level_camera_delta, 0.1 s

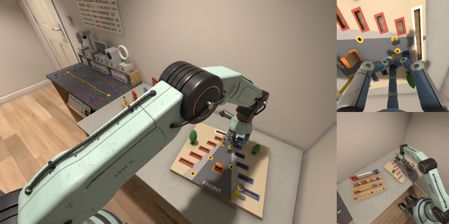R 288 584 434, -1 100 -1, 97 1 25, 7, tips 0 -11 146, 9 6 146, -11 6 146. Base. Camera 683, -2 67 74, 100 3 0

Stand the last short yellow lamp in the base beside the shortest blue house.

R500506500500500499493t500512494i484493491m514491491 B500500500
